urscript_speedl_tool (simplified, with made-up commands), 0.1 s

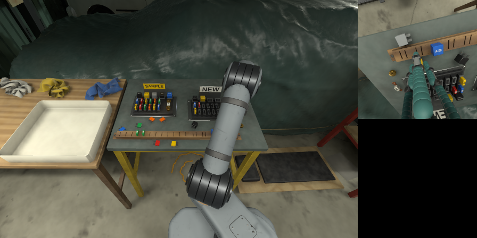R 246 711 563, 0 100 0, -86 0 -50, 35. Base. Head 0 49. Camera 756, 0 75 66, 100 0 0

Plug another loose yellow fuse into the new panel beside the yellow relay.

speedl(in_tool([0.031, 0.017, -0.013, 0.00, 0.00, 0.00]), a=5)
rq_move(191)
set_base([0.000, 0.000, 0.00])
set_head([0.00, 0.00])
